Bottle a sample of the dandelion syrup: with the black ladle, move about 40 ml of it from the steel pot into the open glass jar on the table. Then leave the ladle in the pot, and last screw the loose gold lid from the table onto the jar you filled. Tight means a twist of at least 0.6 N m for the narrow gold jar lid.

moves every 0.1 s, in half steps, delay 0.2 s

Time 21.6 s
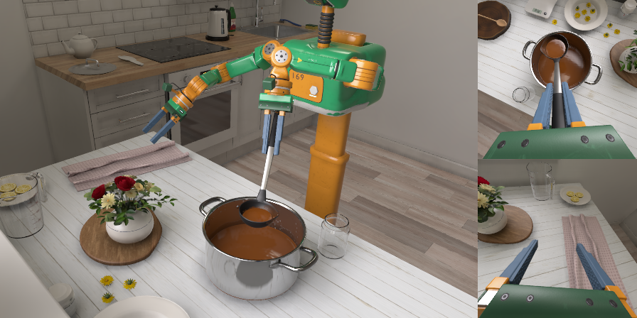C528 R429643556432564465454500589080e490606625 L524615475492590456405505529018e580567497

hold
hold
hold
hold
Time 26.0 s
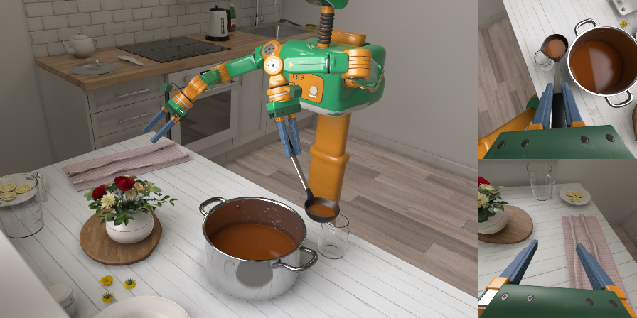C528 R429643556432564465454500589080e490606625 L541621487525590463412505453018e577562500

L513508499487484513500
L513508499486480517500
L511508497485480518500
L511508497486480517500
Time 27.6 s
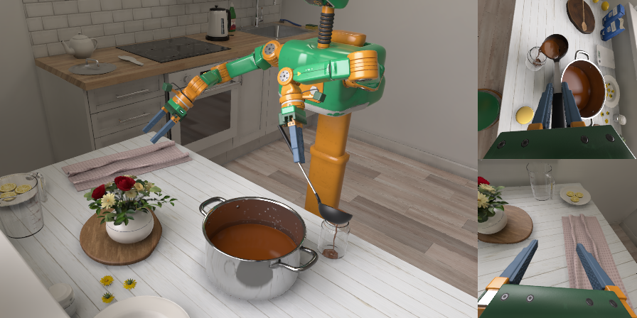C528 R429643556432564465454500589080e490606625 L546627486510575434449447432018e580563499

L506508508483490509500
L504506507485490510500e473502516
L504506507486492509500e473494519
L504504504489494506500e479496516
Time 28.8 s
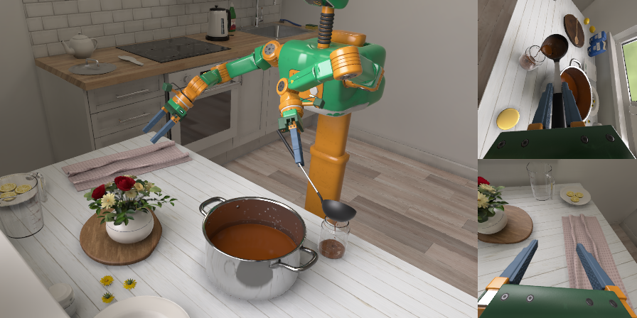C528 R429643556432564465454500589080e489606625 L546629488510563423461431439018e571563504

hold
hold
hold
hold
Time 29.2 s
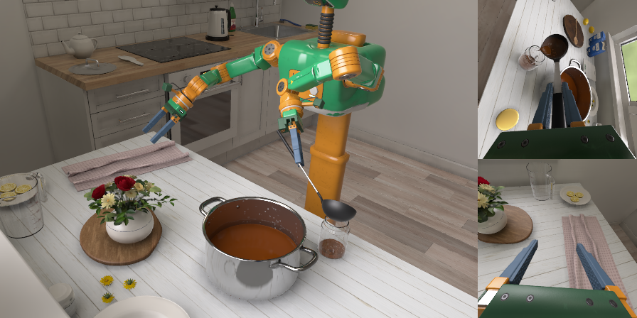C528 R429643556432564465454500589080e490606625 L546629488510563423461431439018e571563504

hold
hold
hold
hold
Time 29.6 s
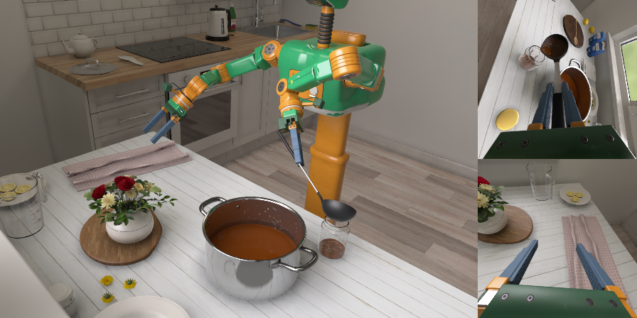C528 R429643556432564465454500589080e490606625 L546629488510563423461431439018e571563504

hold
hold
hold
hold
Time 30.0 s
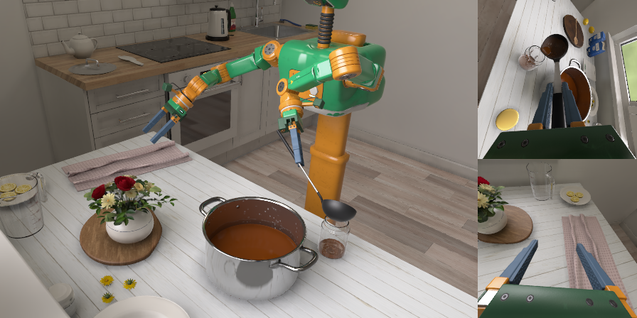C528 R429643556432564465454500589080e489606625 L546629488510563423461431439018e571563504

hold
hold
hold
hold
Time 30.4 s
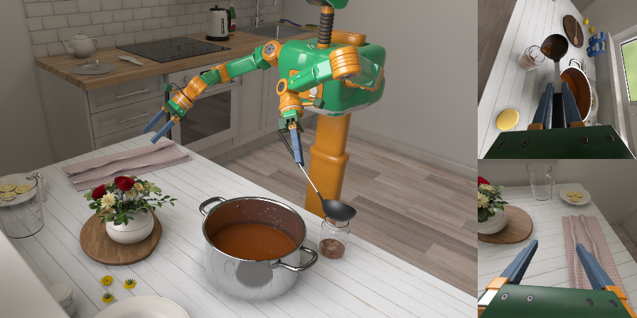C528 R429643556432564465454500589080e489606625 L546629488510563423461431439018e571563504

hold
hold
hold
hold
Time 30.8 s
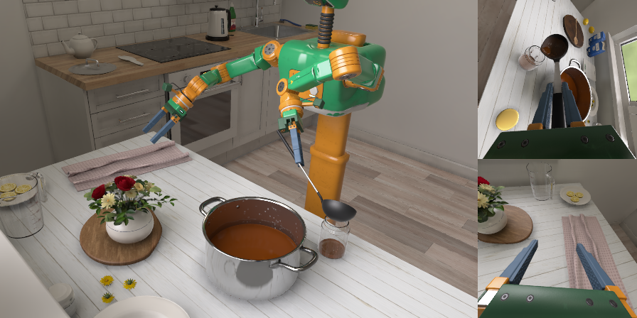C528 R429643556432564465454500589080e489606625 L546629488510563423461431439018e571563504

hold
hold
hold
hold
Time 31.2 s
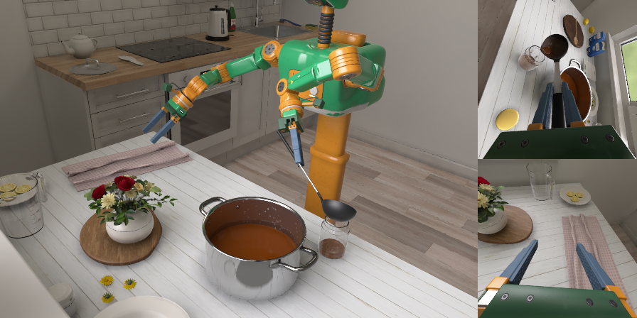C528 R429643556432564465454500589080e489606625 L546629488510563423461431439018e571563504

hold
hold
hold
hold
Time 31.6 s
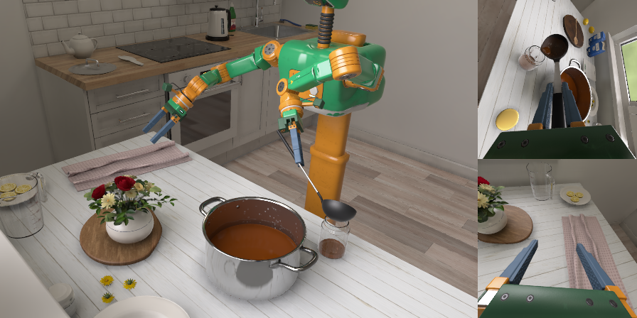C528 R429643556432564465454500589080e489606625 L546629488510563423461431439018e571563504

hold
hold
hold
hold
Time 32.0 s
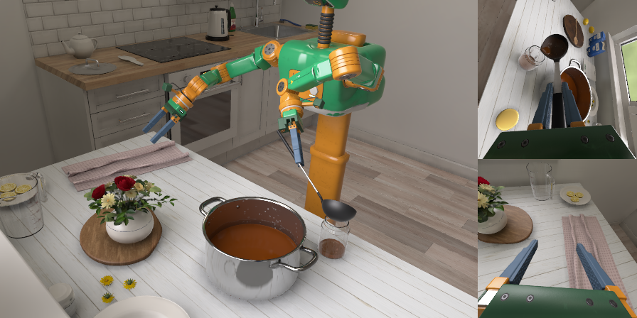C528 R429643556432564465454500589080e489606625 L546629488510563423461431439018e571563504

hold
hold
hold
hold
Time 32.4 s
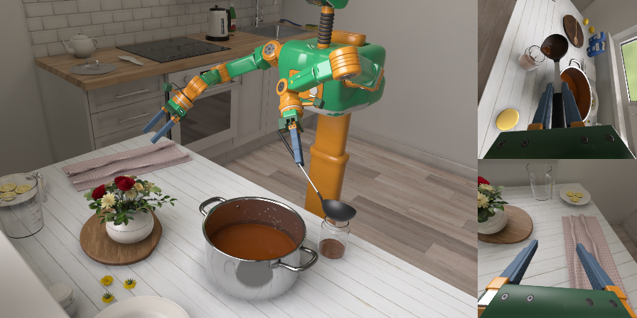C528 R429643556432564465454500589080e489606625 L546629488510563423461431439018e571563504

hold
hold
hold
hold
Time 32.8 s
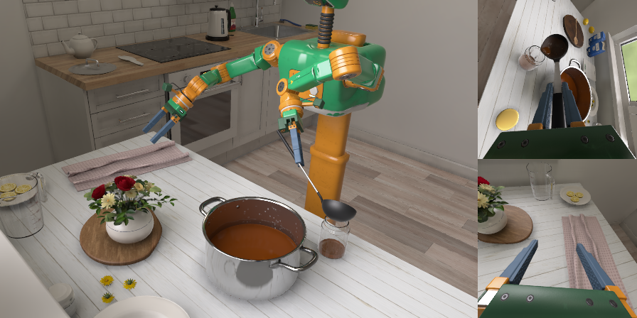C528 R429643556432564465454500589080e489606625 L546629488510563423461431439018e571563504

hold
L503498500503502497500
L501496499508506494500
L499492496517512489500
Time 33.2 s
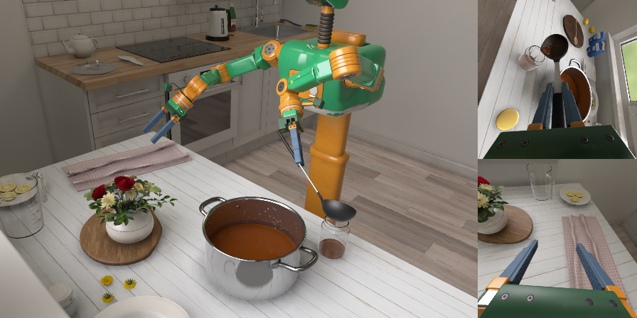C528 R429643556432564465454500589080e489606625 L546629488510564424460432438018e571563504

L497488494521516484500
L499486493524520481500
L499486493525520480500
L497486494528520480500
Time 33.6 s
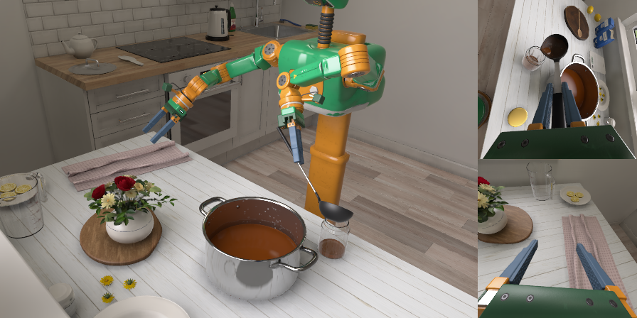C528 R429643556432564464454500589080e490606625 L545627487510574433446448434018e578560501

L497486494528522480500
L494484494525522480500
L490478496523522480500
L476472499521522479500
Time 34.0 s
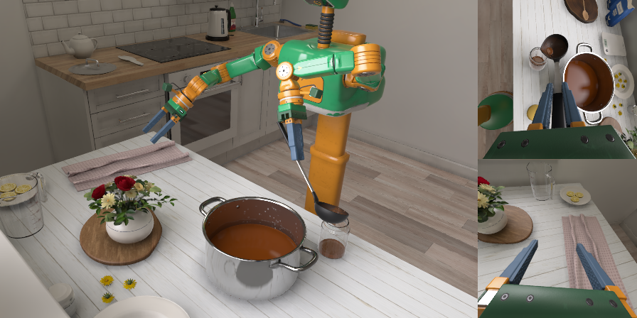C528 R429643556432564464454500589080e490606625 L544624486514585449430472434018e582559499

L465466499518522482500
L458456495514520486500
L458446489507518493500
L460444480499518501500
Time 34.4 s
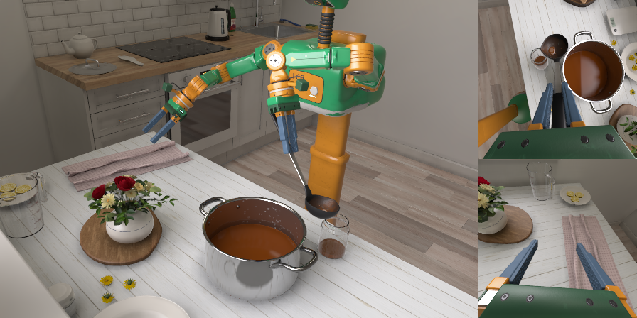C528 R429643556432564465454500589080e490606625 L536616485520589460418492443018e576559503

L463448472492518509500
L460472466489520514500
L453502465487524516500
L447528462490526516500e496516493
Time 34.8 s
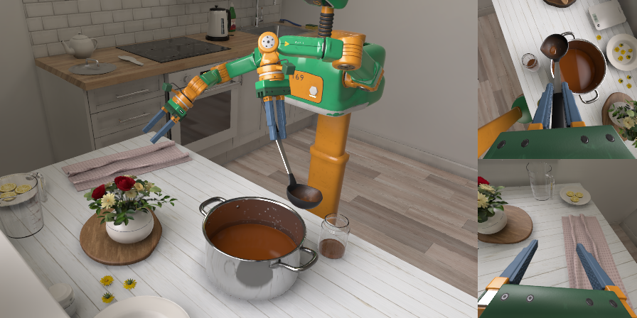C528 R429643556432564465454500589080e490606625 L525607479508589455411486457018e572557506

L447544462490524516500
L459558468492514517500
L474570475492504520500
L487578479493494521500
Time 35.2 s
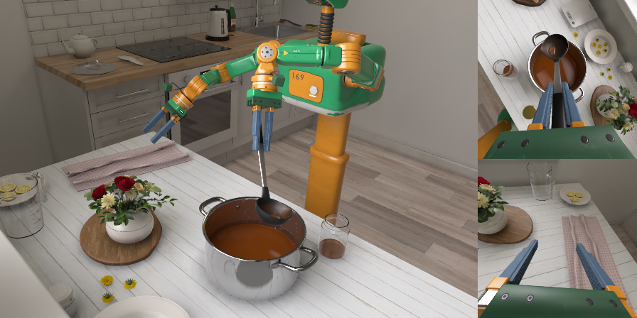C528 R429643556432564465454500589080e490606625 L516616473493587451408476470018e572562504

L497584483497486523500
L501582487499484521500
L503576491499486518500e501536490
L503566494499490513500e496532496
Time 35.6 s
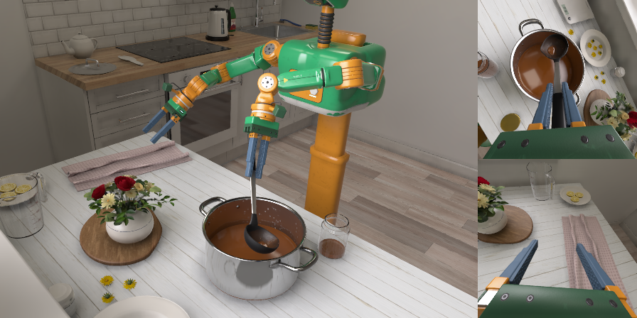C528 R429643556432564465454500589080e490606625 L513633469484584448415461464018e573571500

L504554499499494507500e492528500
L504544501
L504538501499502499500
L506532503500506492500
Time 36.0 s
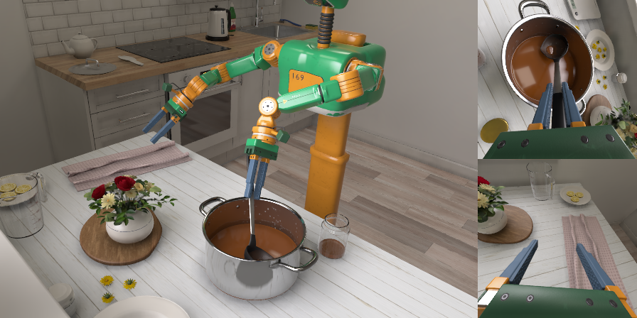C528 R429643556432564465454500589080e490606625 L513645468481582447420456460018e573577499

L506524503500512486500
L507518504500516480500
L509514506500520475500
L510512507501522470500
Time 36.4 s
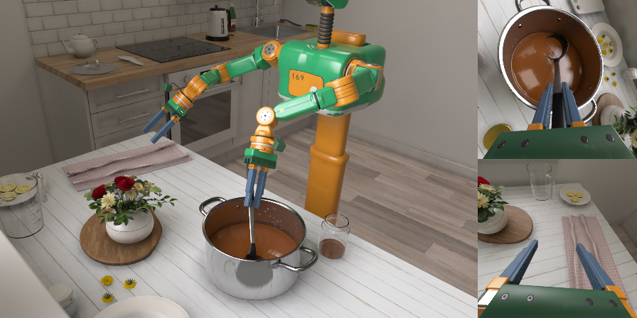C528 R429643556432564465454500589080e490606625 L514651468487584447411467469018e570580501

L509510506503522472500
L509508506501520473500
L510508504501518476500
L509504503501514482500
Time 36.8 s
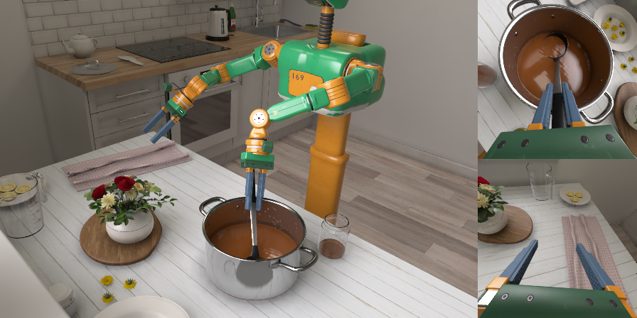C528 R429643556432564465454500589080e490606625 L515653469497586449402487483018e565583504

L506502503500510489522
hold
hold
L506500500500500500500
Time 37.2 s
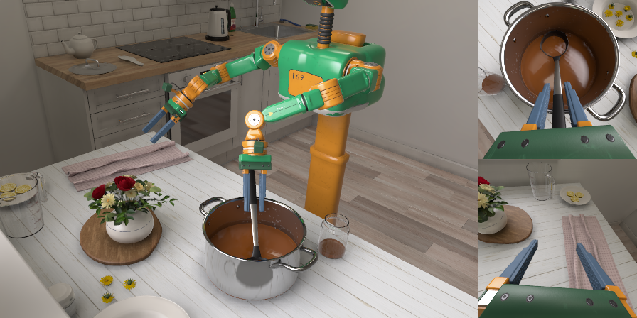C528 R429643556432564465454500589080e490606625 L515654470501586449401494489040e563584506

R504498499
R511496494500496500500 L504494499
R520492489500492500500 L504484496
R535486479501486501500 L507472493
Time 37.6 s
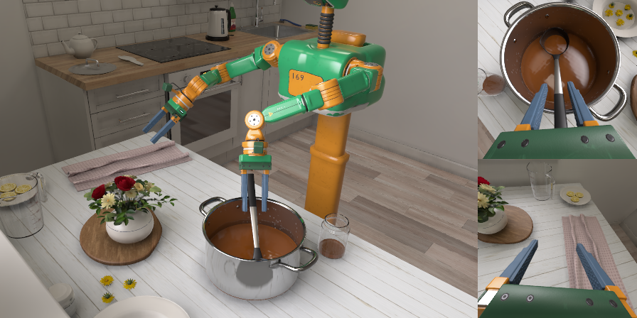C528 R430642555433564464453500588080e489606625 L515654469501586449401495489040e563584506

R549478467503478500500 L508460491
R562472457501472499500 L508446489
R572468450500468500500 L511438491503500500500
R577466447500464500500 L523434503510500501500
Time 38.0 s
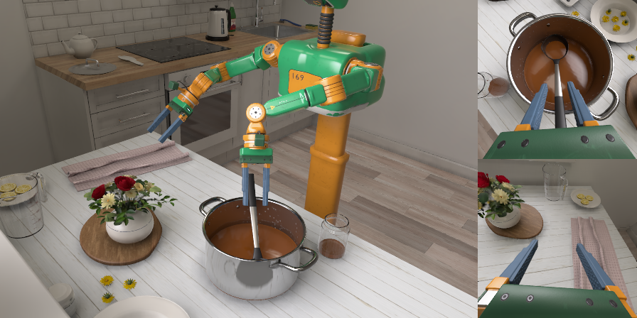C528 R441637548440565454438498579080e489605625 L516644467501586449401495489040e565579505

R582464446499462501500 L535436515517498506500e542450477
R586462444499460501500 L553444532530494510500e563450470
R587460443497460503500 L565450551541492512500
R586460444494462503500 L564452569548486514500
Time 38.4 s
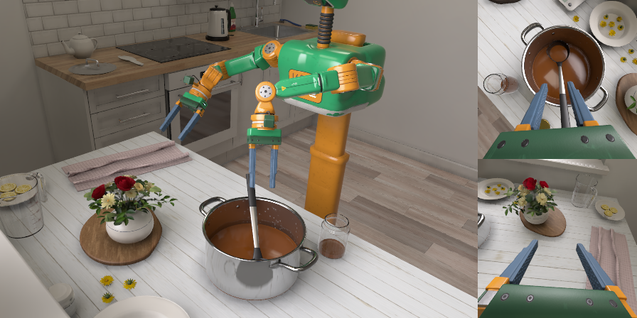C528 R457630536453564439419497559080e488604623 L524631471497593464401492486040e575569499

R582462446493464501500 L554452582550478515540
R579464449492466500500 L532458593544466515500
R575466453489468500500 L510466600537454511500
R566470459490472499500 L499484600527444501500e494482509
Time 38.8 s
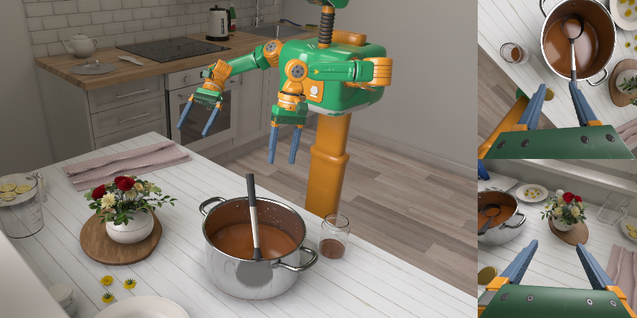C528 R472623526467561428408498540080e487604617 L533622486490599491406487468068e591565494

R558474464492476500500 L493500595520438494500e475478514
R542480474494482500500 L495516582511440489500
R527486484496488499500 L502524566507446487500
R516492493 L505522547506460489500
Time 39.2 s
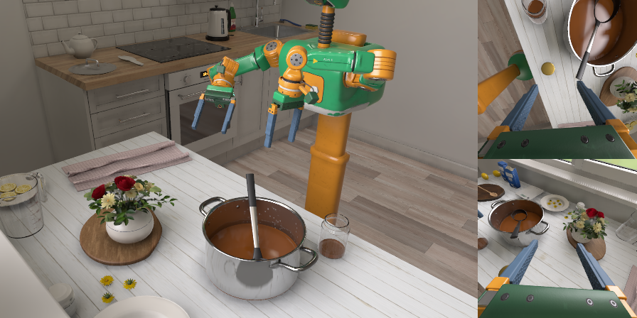C528 R485617518481557420403499523080e486604611 L533622507495600499432495427080e588560497

L506516528503474491500
L504510516503488494500
L504504507
hold
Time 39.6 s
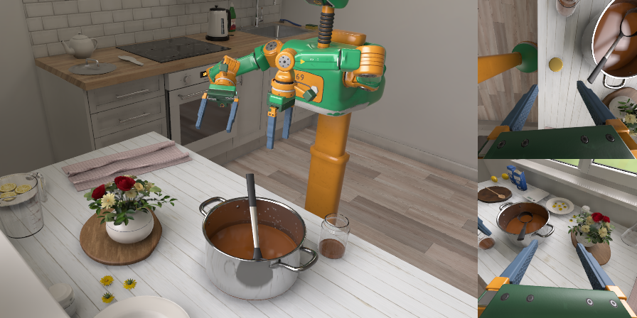C528 R486617517482556419402500521080e486604611 L533624512500600499444499417080e583560499

hold
hold
R501500501
L501500501
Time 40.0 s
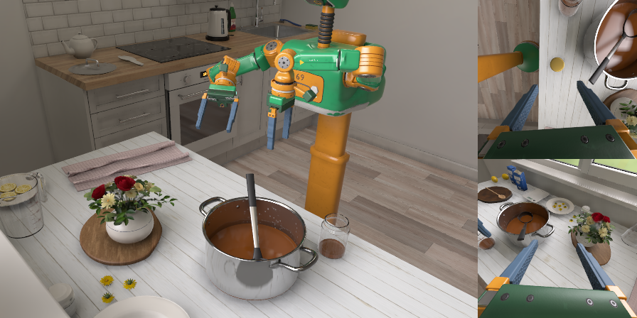C528 R486617517482556419402500521080e486604611 L534624512500600500444500417080e583560499

L500500503
hold
hold
hold
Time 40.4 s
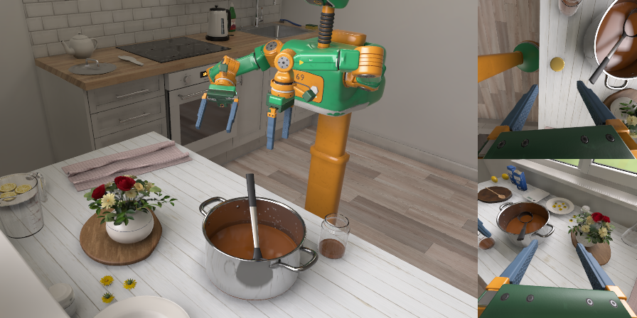C528 R486617517482556419402500521080e486604611 L533625512500600500444500417080e583560499

R503502500e501510499 L504502501
R503510500e503518497 L504510501e499508501
R501520501e501526499 L503522500e499520501
R501532501e500534500 L501532501e499532501
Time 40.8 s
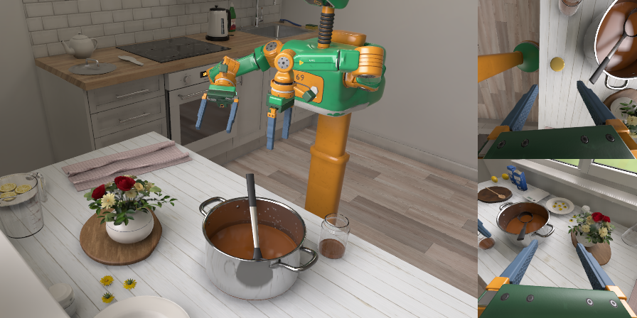C528 R486618517482556419402500521080e486606611 L534626512500600500444500417080e583561499

R503542500e500542500 L501542501e497542500
R503550500e501546501 L501550501e499546499
R503550503e503546503 L503550500e499546499
R503540503e500542500 L504542501e499542499
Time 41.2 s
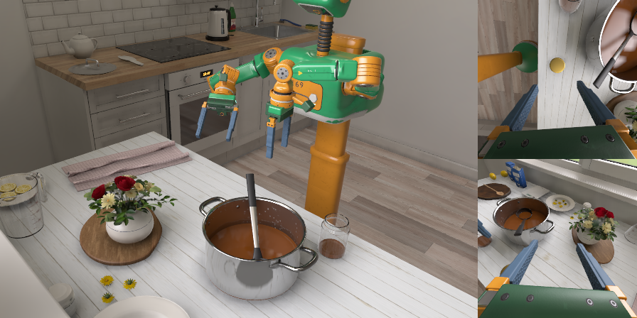C528 R486627517482556419402500521080e487614611 L533634512500600500444500417080e583569499

R504536501e499538499 L503538503e500540500
R503540500e499540499 L501538501e497542500
R501542501e500542500 L501542501e497544500
R501540501e501542499 L503540500e500542500
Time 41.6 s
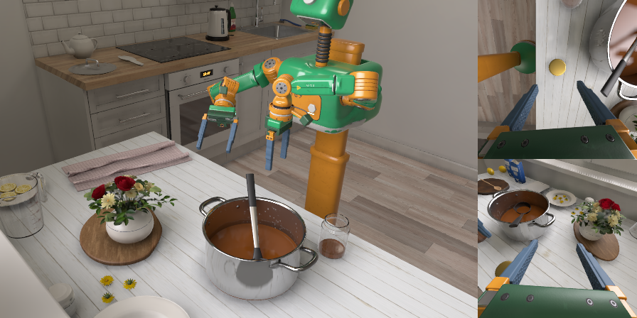C528 R486636517482556419402500521080e487623611 L533643512500600500444500417080e583578499

R503536500e500540497 L503538500e500540500
R503538500e500540497 L501538501e499540501
R501540501e500542500 L503542503e497542500
R501538501e500540500 L501538501e500542500
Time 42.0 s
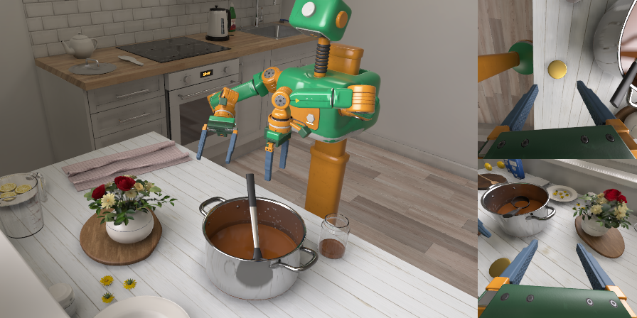C528 R486646517482556419402500521080e487632611 L533653512500600500444500417080e583586499

R503538500e499540499 L501538501e500540500
R503540500e500542500 L503540500e499542501
R501542501e500542500 L503542500e499544499
R501538501e500540500 L501540501e499542499
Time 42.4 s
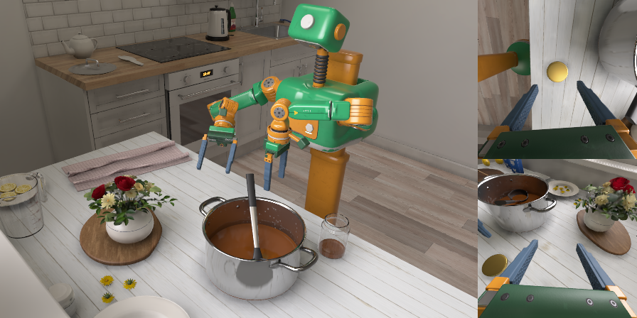C528 R486654517482556419402500521080e487640611 L534662512500600500444500417080e583595499

R501536501e500538500 L501538501e499538501
R504536501e499538499 L501536501e499538501
R504532501e499538496 L503530500e500538503
R501522501e499530496 L503522500e500530503
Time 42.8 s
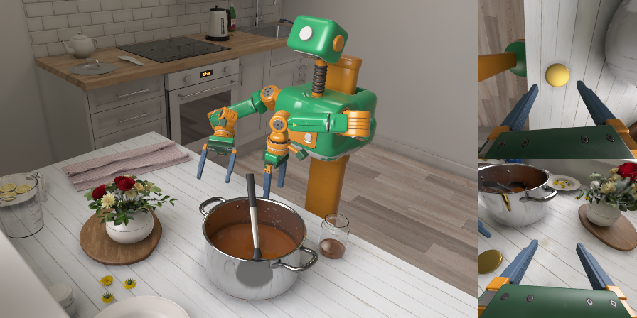C528 R486663517482556419402500521080e487649611 L533670512500600500444500417080e583604499

Le499516501
hold
hold
R503502500 L503502503
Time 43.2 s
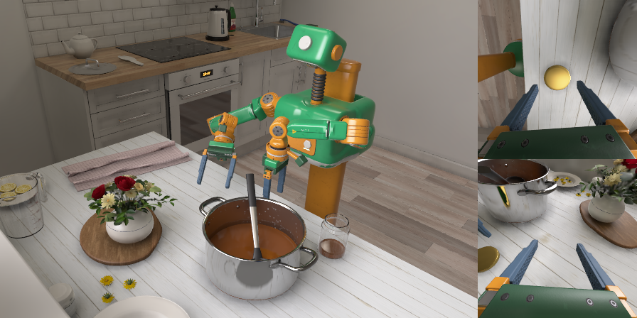C528 R486664517482556419402500521080e486652610 L533672512500600500444500417080e583607499

hold
hold
L503512500
L503524500
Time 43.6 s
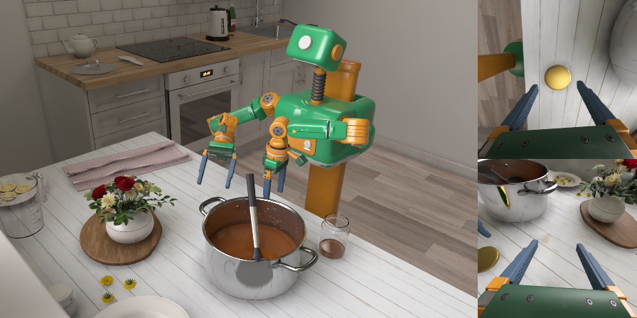C528 R486665517482556419402500521080e486653610 L534672512500600500444500417080e583607499

L504538501
L504546504
L503544503
L503536500
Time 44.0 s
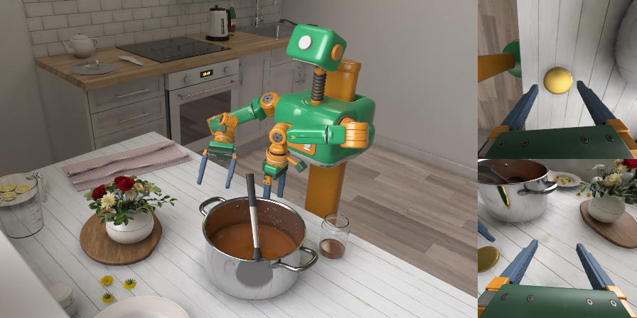C528 R486665517482556419402500521080e486653610 L534681512500600500444500417080e583611498

L503526500
L501516501
L501508501
L501508501
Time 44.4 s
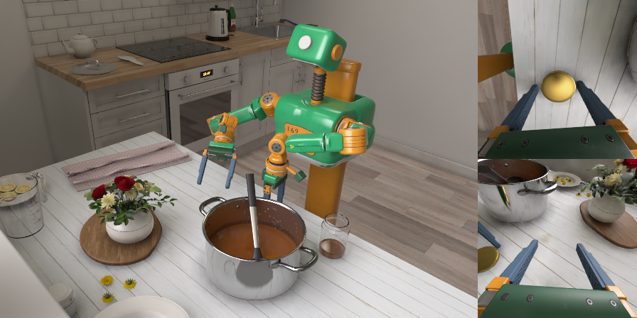C528 R486664517482556419402500521080e486653610 L534685512500600501444500417080e582613497

hold
hold
L501504501
L501498501499500501460
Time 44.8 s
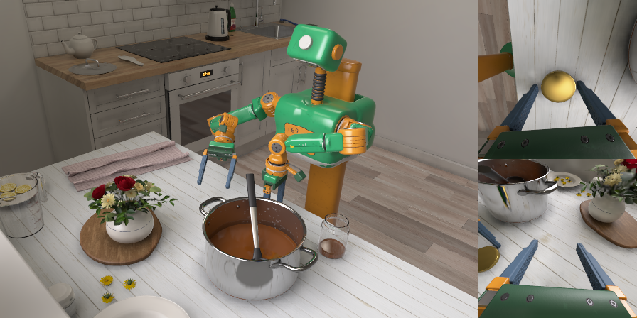C528 R486665517482556419402500521080e486653610 L534685512500600500444500417080e582614497

L501498501499500501460
L501498501500500500460
L503498500500500500490
L503500500500500500490
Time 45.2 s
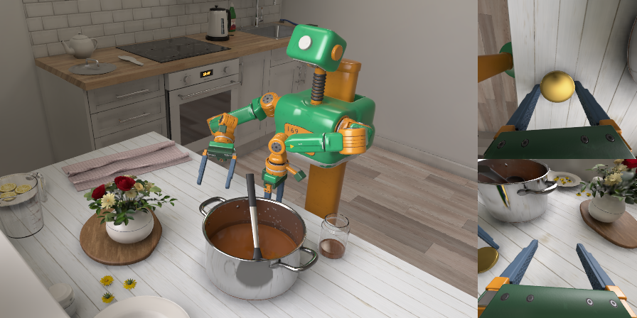C528 R486665517482556419402500521080e486653610 L534685512500600500444500417069e582613497

L501500501500500500490
hold
hold
hold
